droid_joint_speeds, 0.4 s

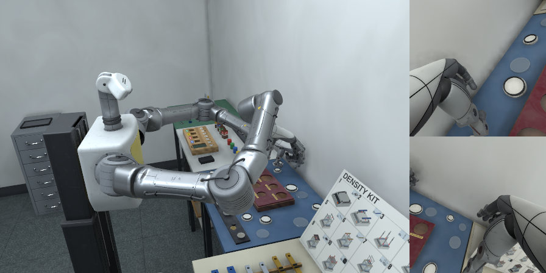R joints 83 51 -46 97 -116 96 -124, 647 -115 274, 0 0 -100, 100 0 0, 104, tips 9 -10 133, 25 112 135, 7 113 135, -11 113 131. L joints 70 52 -72 95 56 -56 50, 764 177 68, 0 0 -100, -96 29 0, 29, tips 14 -19 122, 17 -82 123, 6 -47 81, -11 -44 71. Torso joints 646. Base. Camera 335 -1167 851, 4 91 -40, 100 -7 -6

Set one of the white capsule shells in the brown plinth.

[0.00, 0.00, 0.00, 0.00, 0.00, 0.00, 0.00, 0.00, 0.000, 0.000, 0.000, 0.000, 0.000, 0.000, 0.000, 0.000, 0.000, 0.000, 0.000, 0.000, 0.07, -0.09, -0.01, -0.12, 0.44, 0.23, -0.82, 0.72, 0.000, 0.000, 0.000, 0.000, 0.000, 0.000, 0.000, 0.000, 0.000, 0.000, 0.000, 0.000, 0.000, 0.000, 0.000, 0.000]
